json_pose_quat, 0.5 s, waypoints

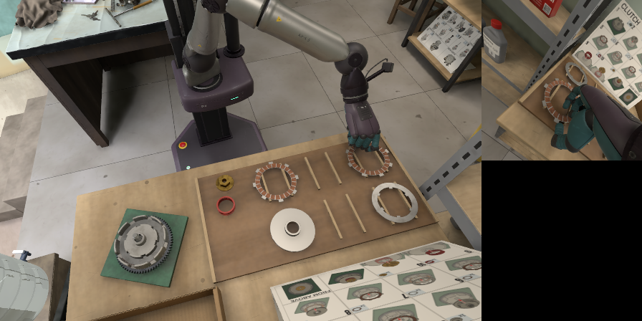R 550 350 28, 0 0 -100, 100 6 0, 18, tips 16 24 107, 17 70 107, 7 44 74, -10 40 66, -22 39 59. Camera 911 -68 689, -53 11 -84, 29 95 -6
{"arm": {"position": [0.550, 0.350, 0.028], "rotation": [0.001, 0.684, 0.729, 0.002], "gripper": 0.018, "thumb": [0.016, 0.024, 0.107], "index": [0.017, 0.070, 0.107], "middle": [0.007, 0.044, 0.074], "ring": [-0.010, 0.040, 0.066], "little": [-0.022, 0.039, 0.059]}}

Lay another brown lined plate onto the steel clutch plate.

{"arm": {"position": [0.550, 0.350, 0.012], "rotation": [-0.002, 0.688, 0.726, 0.001], "gripper": 0.019, "thumb": [0.017, 0.024, 0.107], "middle": [0.007, 0.043, 0.074], "little": [-0.021, 0.039, 0.059]}}
